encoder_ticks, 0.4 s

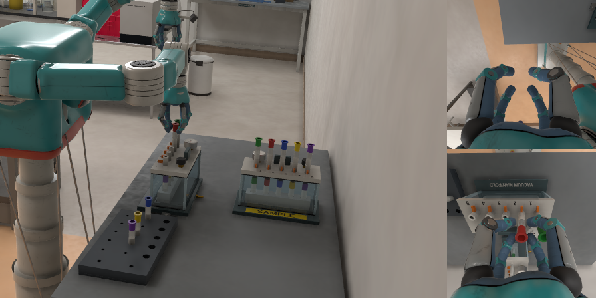R joints 92 23 -71 92 -88 93 -132, 406 11 1019, 3 -1 -100, 77 63 1, 29, tips 0 -21 123, 21 0 123, 0 21 123, -21 0 123. L joints 76 106 -49 115 -63 105 -18, 321 439 1169, -1 0 -100, 62 -78 0, 36, tips 0 25 123, 25 0 123, 0 -25 123, -25 0 123. Torso joints 464. Base. Camera 564 -1541 1555, -1 93 -36, 100 4 8
3100,2310,1245,3096,1042,3104,547,29,0,-21,123,21,0,123,0,21,123,-21,0,123,2912,3252,1492,3356,1332,3240,1848,36,0,25,123,25,0,123,0,-25,123,-25,0,123,464,0,0,2048

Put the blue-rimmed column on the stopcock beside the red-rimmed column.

3132,2327,1274,3096,1079,3135,544,30,0,-21,123,21,0,123,0,23,123,-22,0,123,2912,3252,1492,3357,1332,3240,1849,36,0,25,123,24,0,123,0,-25,123,-24,0,123,464,0,0,2048
